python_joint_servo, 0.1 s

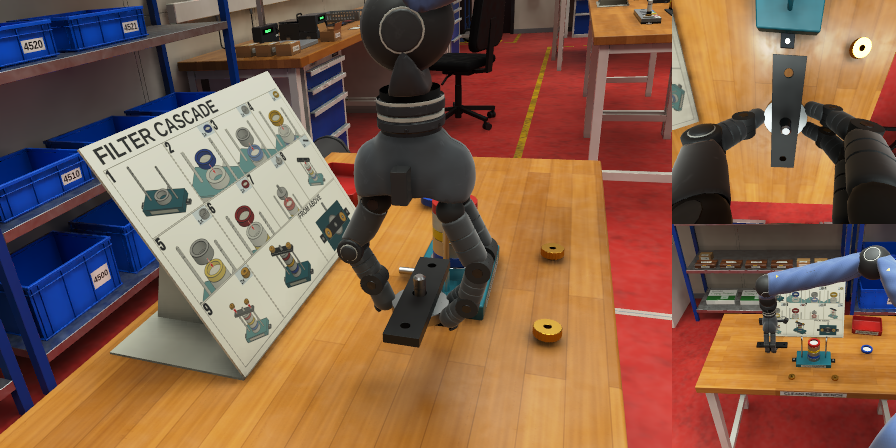R joints 108 1 -121 69 -68 27 8, 903 89 940, -1 -1 -100, -86 51 0, 49, tips 0 -36 176, 15 35 178, -15 35 178. Torso joints 657. Base. Camera 1040 574 1254, -11 -90 -41, -98 16 -9
arm.servo_j([1.885, 0.024, -2.106, 1.200, -1.194, 0.479, 0.140])
arm.gripper.move(0.049)
arm.move_thumb(0.000, -0.036, 0.176)
arm.move_index(0.015, 0.035, 0.178)
arm.move_middle(-0.015, 0.035, 0.178)
torso.move(0.657)
base.move(0.000, 0.000, 0.000)

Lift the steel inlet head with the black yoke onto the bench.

arm.servo_j([1.838, 0.030, -2.110, 1.206, -1.164, 0.428, 0.152])
arm.gripper.move(0.034)
arm.move_thumb(0.000, -0.023, 0.173)
arm.move_index(0.015, 0.025, 0.176)
arm.move_middle(-0.015, 0.025, 0.176)
